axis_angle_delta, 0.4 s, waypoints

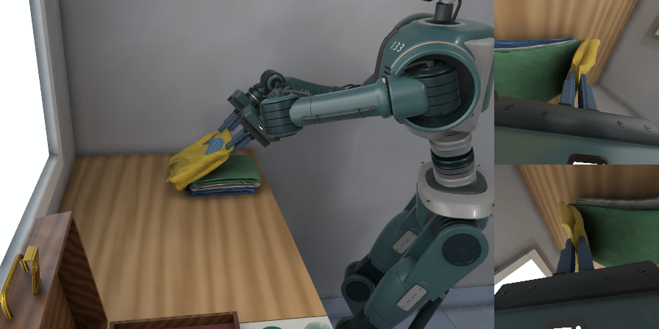R 586 -176 146, 61 40 -68, -65 -25 -72, 7. L 529 -48 147, 72 13 -68, 64 27 72, 7. Base. Camera 174 1344 716, 20 -90 -40, -97 -23 2

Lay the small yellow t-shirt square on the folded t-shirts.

right position: -1.6 -0.8 -1.9; rotation: 0.17 -0.98 0.02 1.8; gripper: 0.6
left position: -1.7 -0.7 -1.9; rotation: 0.40 -0.91 -0.08 1.6; gripper: 0.5
base: 0.0 0.0 0.0
